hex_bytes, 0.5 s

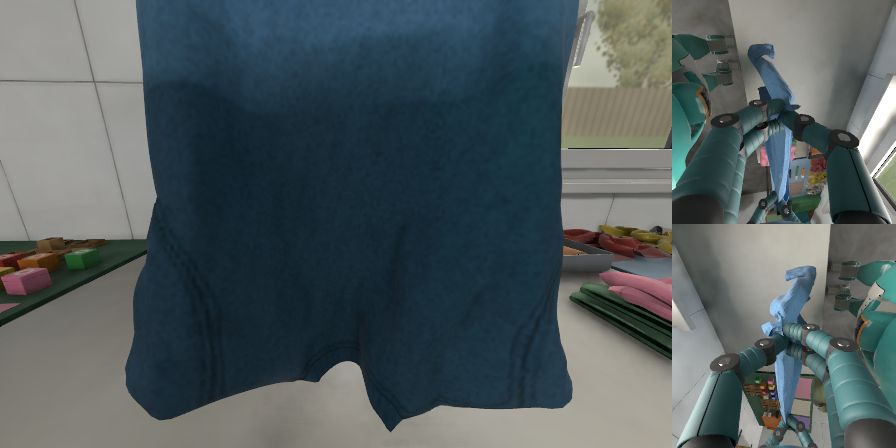R 105 -221 160, -9 98 16, -1 16 -99, 0, tips 0 -4 142, 12 7 145, -12 7 145. L -90 -220 164, 9 98 16, 1 -16 99, 0, tips 0 5 142, 12 -7 145, -12 -5 145. Base. Head 0 15. Camera 1002, 0 26 97, 100 0 0

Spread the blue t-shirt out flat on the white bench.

815A258F36F980681DFFF8008008008008008008008008008185D28EC9048027E8FFF800800800800800800800800800800800800800800
